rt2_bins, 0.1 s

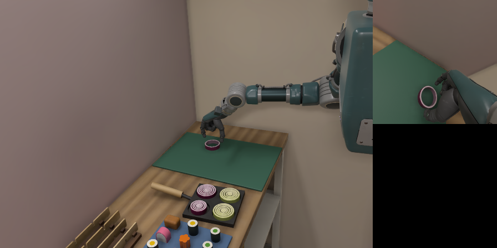R 526 -421 56, 1 -1 -100, 96 -26 2, 45, tips 15 6 124, 15 88 125, 7 43 74, -10 40 66, -22 39 59. Base. Camera 149 622 660, 38 -82 -43, -92 -38 -9

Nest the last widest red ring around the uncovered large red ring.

0 128 127 128 128 128 128 135 128 128 128 128 128 128 128 128 128 128 128 128 128 128 128 128 128 128
